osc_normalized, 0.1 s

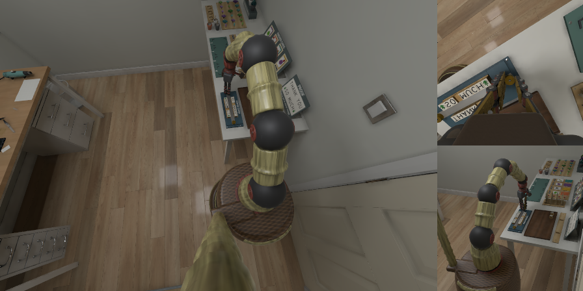R 741 -73 46, 1 0 -100, 83 -56 1, 23. Base. Camera 36 176 873, 35 -9 -93, -25 -97 0

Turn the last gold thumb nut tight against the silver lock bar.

[0.000, 0.000, 0.000, 0.006, -0.002, -0.345, 0.81, 0.000, 0.000, 0.000]
